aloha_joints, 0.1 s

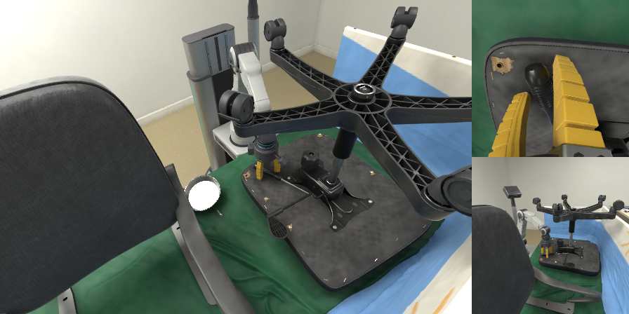R joints 20 13 109 58 141, 391 -120 828, 0 0 -100, -33 94 0, 64. Torso joints 262. Camera 837 -494 1549, -59 33 -74, 56 82 -9
[0.348, 0.226, 1.895, 1.019, 2.455, 0.63, 0.262]

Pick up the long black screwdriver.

[0.347, 0.228, 1.904, 1.007, 2.456, 0.62, 0.262]
